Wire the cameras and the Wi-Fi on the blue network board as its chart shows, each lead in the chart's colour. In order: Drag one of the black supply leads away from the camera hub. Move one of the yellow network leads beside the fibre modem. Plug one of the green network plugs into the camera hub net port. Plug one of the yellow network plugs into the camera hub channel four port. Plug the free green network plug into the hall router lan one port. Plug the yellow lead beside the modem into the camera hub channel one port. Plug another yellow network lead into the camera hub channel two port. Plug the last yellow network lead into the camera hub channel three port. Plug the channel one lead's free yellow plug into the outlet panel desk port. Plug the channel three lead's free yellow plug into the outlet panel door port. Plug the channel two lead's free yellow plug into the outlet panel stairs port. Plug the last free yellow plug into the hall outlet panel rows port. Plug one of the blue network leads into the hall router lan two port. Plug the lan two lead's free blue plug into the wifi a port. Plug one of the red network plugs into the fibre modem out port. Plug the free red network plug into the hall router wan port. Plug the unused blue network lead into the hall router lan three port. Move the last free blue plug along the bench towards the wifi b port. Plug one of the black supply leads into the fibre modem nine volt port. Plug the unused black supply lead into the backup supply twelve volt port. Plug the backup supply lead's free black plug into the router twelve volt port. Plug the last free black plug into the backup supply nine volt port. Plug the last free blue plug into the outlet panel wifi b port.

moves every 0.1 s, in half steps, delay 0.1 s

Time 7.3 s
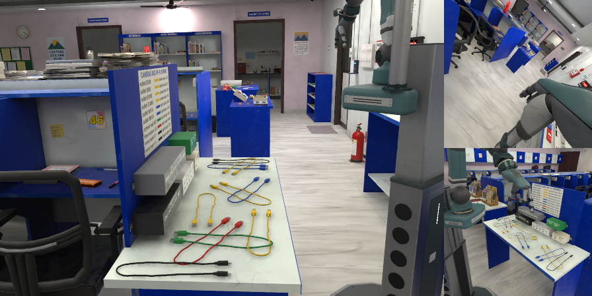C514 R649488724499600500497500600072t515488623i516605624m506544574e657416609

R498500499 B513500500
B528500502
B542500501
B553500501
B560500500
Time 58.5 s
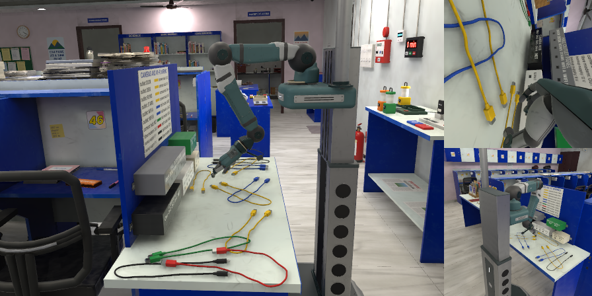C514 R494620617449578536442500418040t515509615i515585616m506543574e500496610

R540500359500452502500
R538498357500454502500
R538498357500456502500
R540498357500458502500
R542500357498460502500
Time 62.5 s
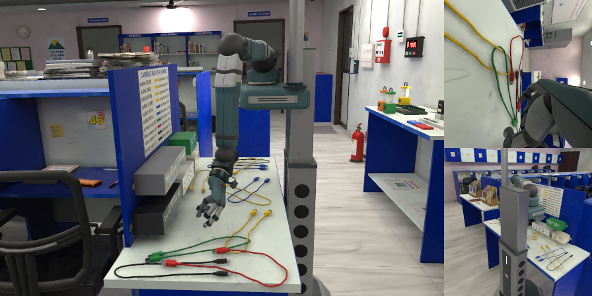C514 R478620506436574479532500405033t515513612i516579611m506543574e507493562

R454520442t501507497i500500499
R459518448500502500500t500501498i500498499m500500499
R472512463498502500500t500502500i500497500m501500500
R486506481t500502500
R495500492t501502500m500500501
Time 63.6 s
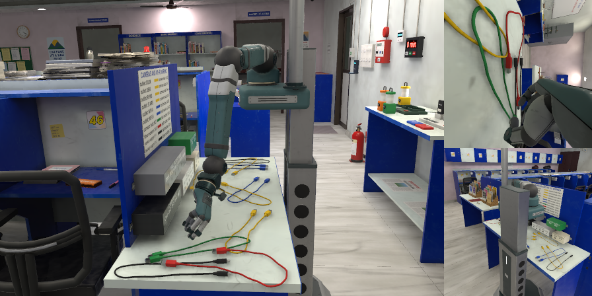C514 R468624494436574480529500404018t517524606i517569607m506544574e505501562

R495524492t501504500
R495534490t500503500i500497500
R495540492
R498534496t500502500
R500524498t500499499i500498499
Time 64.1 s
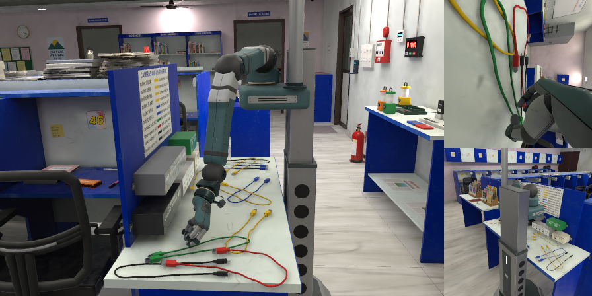C514 R467632492436574481529500404009t517529607i518564608m506543575e505511563

Rt500501498i501496498m500500498
R502504502t500500499i500498499m500500499
Rt500502499i500497499m500500499
Rt501504499i501496499m500500497
Rt500504501i500496501m500500501
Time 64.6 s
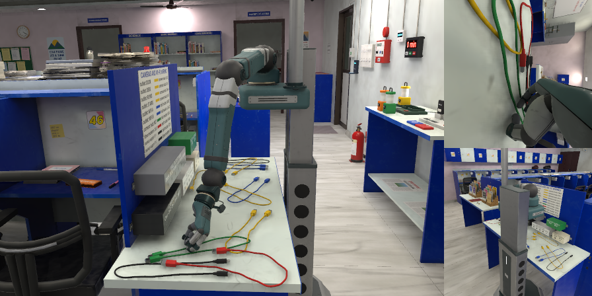C514 R467634492436574480529500404006t517531605i518561607m506543573e505512563

hold
Rt500503501i500497501
Ri500496501
Rt500503500i500496500
Rt500503500i500495500
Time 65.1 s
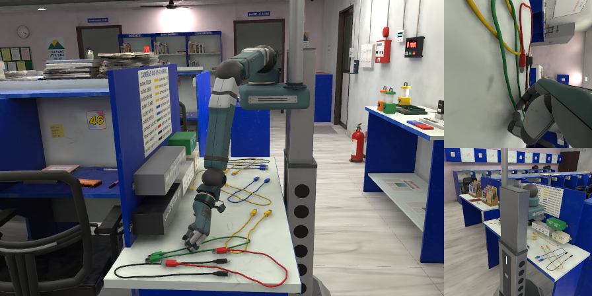C514 R467633492436574480529500404000t518536606i519555608m506543574e505512563

Rt500503500i501495500
Rt500503500
Rt500504500i501496499
Rt500504500i500495499
Rt500505500i500498500
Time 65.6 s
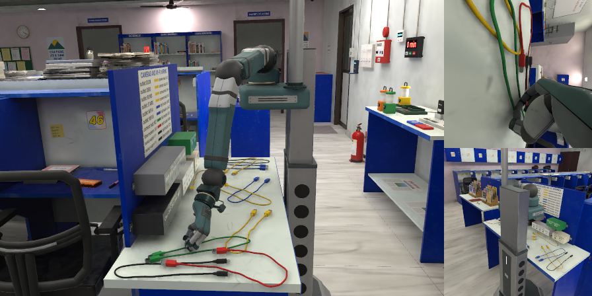C514 R467633492436574480529500404000t518539607i519552608m506543574e505512563

Rt500502498i500497498
R498504500t501505497i501495497m500500498
R498500500t501507495i502493495m500500497
R498492500t501507496m500500497
R498482502i501493496m500500497
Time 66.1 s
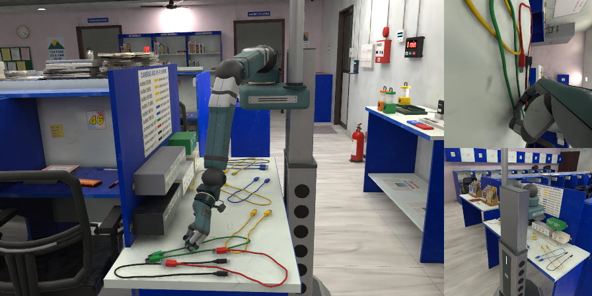C514 R467633492436574480529500404000t518539607i521552608m506543572e505512563

R500472504t499506497i499494496m500500497
R507470513t499504498i498495498m500500497
R515476529i500496498m500500497
R521490544
R525504552m500501498
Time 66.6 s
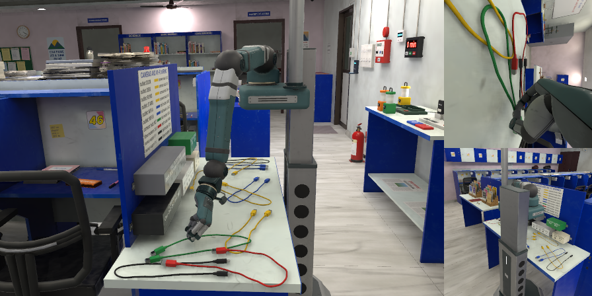C514 R470627498436574480529500404000t518539607i520552609m507543567e505503562

R523520546i500496497
R513526529
R505526514
R501520506m500500501
hold
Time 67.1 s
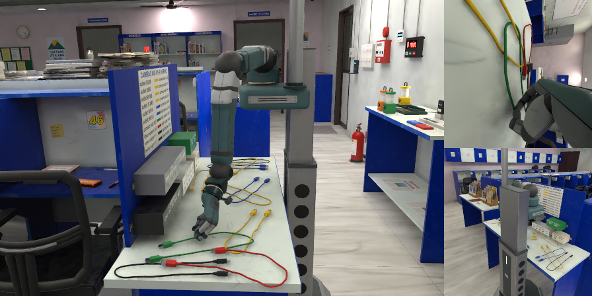C514 R473632504436574480529500404000t518539607i519552608m507544566e505505562

R500502500
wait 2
Rt500503498i501497498
Rt499496502i499504502m500500502
Rt498485506i497520507m500498504
Rt496473509i497528508m500500503
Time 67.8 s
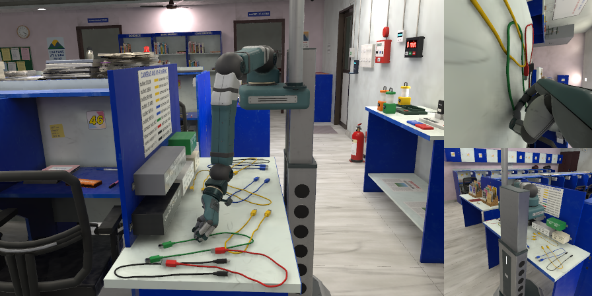C514 R473633504436574480529500404000t517535609i518557611m507544569e505506562

Rt497478506i497530506m500500502
Rt499480502i498525502m500500504
Rt500486500i499518500
Rt501489500i500512500
Rt501493500i500505500
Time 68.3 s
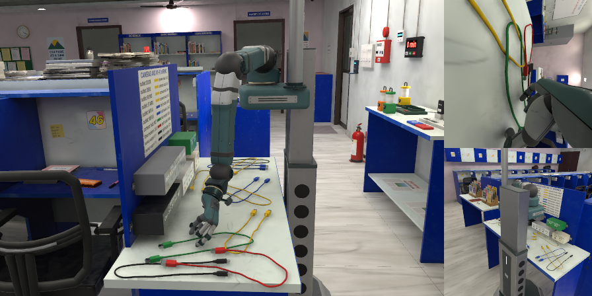C514 R473632504436574480529500404044t512508615i514591616m507543573e505506562

Rt502496500i501501500
Rt503498500i501498500
Rt504500500i501496500
Rt504502501i501494501
Rt504503501i501493501
Rt505504501i501493501
R500498500t505504500i501494500
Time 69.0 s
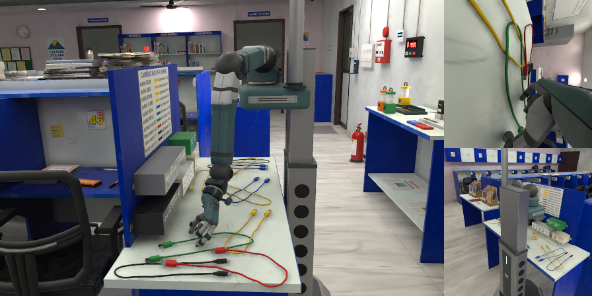C514 R473632505436574480529500404045t513505615i515588617m507543574e505506563

R500490500t505504500i501495500
R502476500
R502462500t501501500i499500500
R500456500t498500500
R498458500
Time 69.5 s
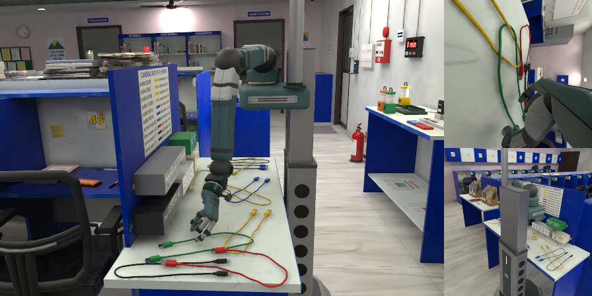C514 R474627505436574480529500404039t518510616i515583617m507543574e505499562

R498468500t498500500i500501500
R500478500
R500488502
hold
hold
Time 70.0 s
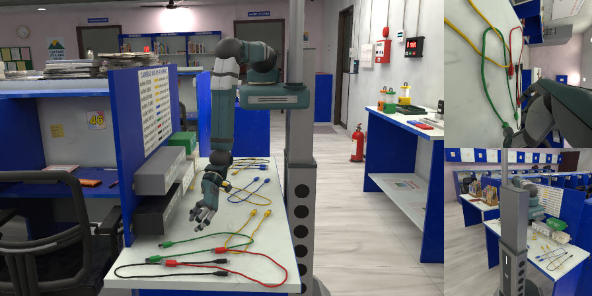C514 R474620505436574480529500404039t515509615i515584617m507543574e506493563

hold
R500500500
R498500498t500503496i501495492
R481502496501508492500t501512491i501489491
R461506490502516484500i501489493
R434510483504528476500t501510495i501492498
R417512478505534469500t501504498i501497499
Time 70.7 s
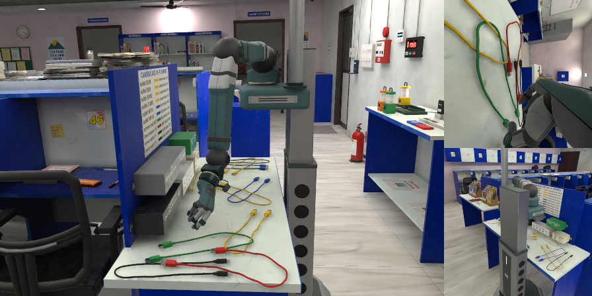C514 R468621503440579486522499402023t516520607i516573608m507543574e502495564

R426510479505532471500t500498500i501496499
R446506485504524479500t500498500i500499500
R473502493501512490500t500501500
R492500499500504496500t500500499i500499500
R500500502t500503499i500497499m500500499
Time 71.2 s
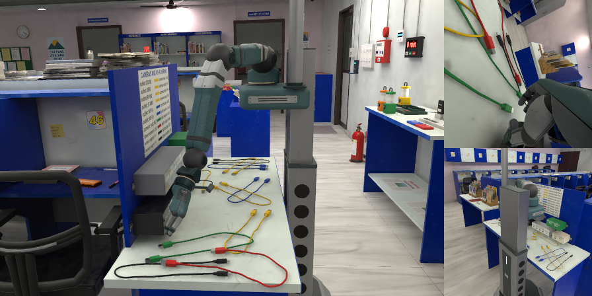C514 R455624500454589500501500400019t517522607i517570608m507543574e497499567

Rt500502500i500501500m500500501
R500500500500500500500
hold
hold
hold
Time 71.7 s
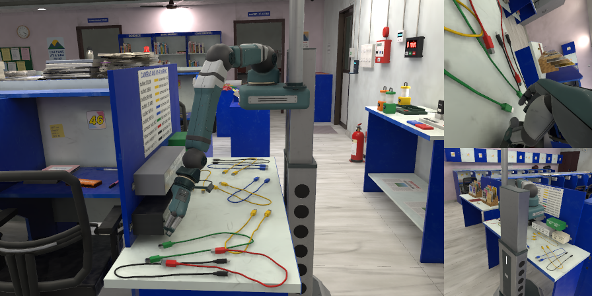C514 R455624500455589500501500400018t517524606i517570608m507543575e497499567

R497504494499494506500t500501500i500498500m500500499
R497512486499488512500t501503499i501496499m500500498
R496520484500486516500t500501500i500499500m500501500
R497526486499488514500
R497530492t500499500
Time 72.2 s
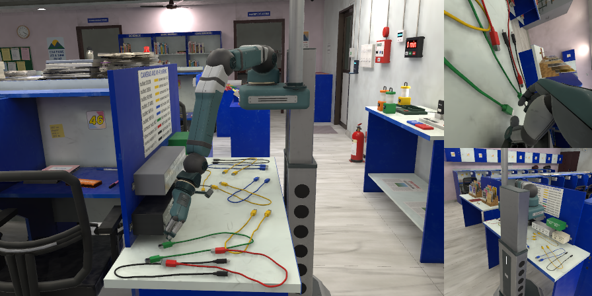C514 R454627497447585495509500400016t517525606i517568607m507544574e498505566

R500532496
R500528500
R502520500
hold
hold
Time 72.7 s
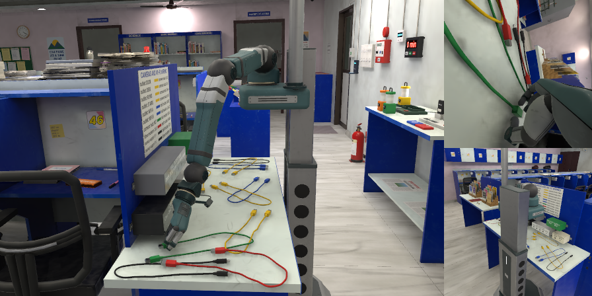C514 R454633496446584495510500400017t517525606i517569608m507544574e498511567

R500500500
hold
Rt501505500i501495500
hold
Ri501495500
Ri500495500
Rt500501500i500495500
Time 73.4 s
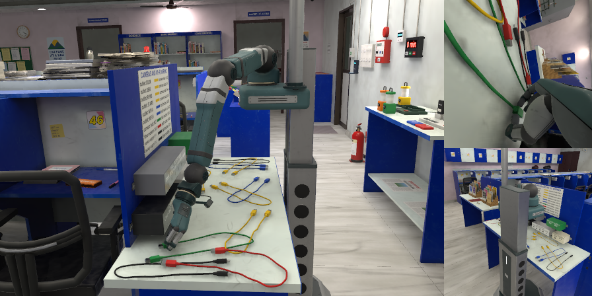C514 R454634496446584495510500400010t518529606i518564608m507544574e498512567

Rt500502500i500495500
Rt500503500i501495500
Rt500499500i500499500
Rt500501499i500498498m500499498
Rm500500497
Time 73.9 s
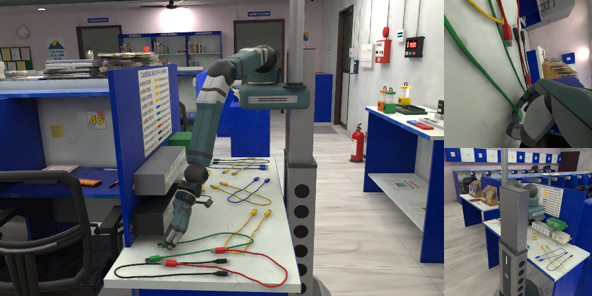C514 R454633496446584495510500400006t518530606i518559608m507544574e498512567

Rt500504499i500497499m500500497
Rm500500497
Rm500500497
Rm500500497
Ri501496498m500500497
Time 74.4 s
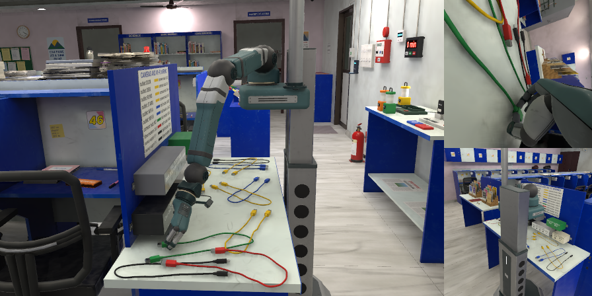C514 R454633496446584495510500400004t518533606i518559608m507544569e499511567

hold
R500500502500498502500
R504500502499492510500
R510502499496486519500
R518502500493478529500
R524504500492474535500
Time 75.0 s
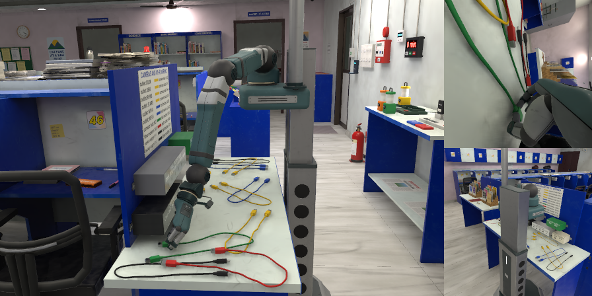C514 R454633496441580491515500401004t518533606i518559608m507544567e499512566

R522504500493478533500
R514502501495484527500
R508502501495492515500
R504502500499496506500
hold
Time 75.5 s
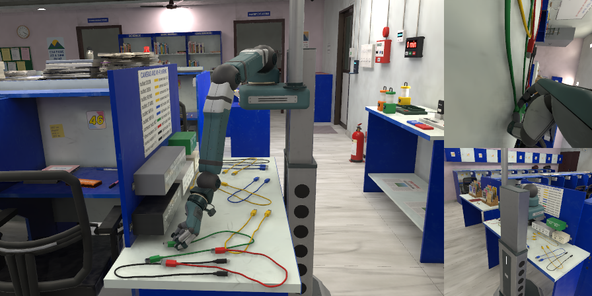C514 R458633495426563476531500405003t517533606i518559608m507544567e502516566

hold
Rt501502499i501495498
R500500502t501507496i501490494
R500492502t502513493i503485491m500500499
R500478500t502515492i504484490m500501498
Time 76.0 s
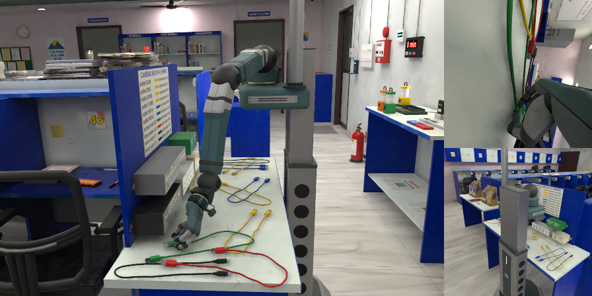C514 R458633496426563476531500405003t518533606i518559608m507544567e502515565

R498460498t502516491i504483489m500500497
R500450500m500500497
R498456500i504483489m500501498
R498468500
R498484502
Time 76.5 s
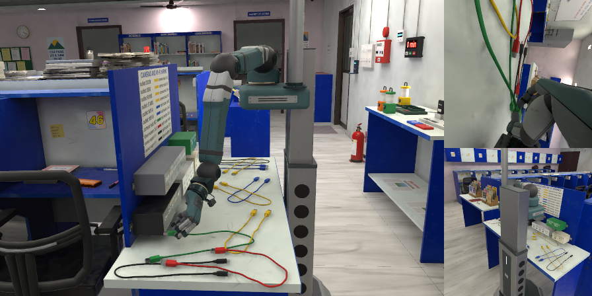C514 R458623495426563476531500405004t519533606i518558608m507545563e501505564

hold
hold
hold
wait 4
B496500500
B485500502
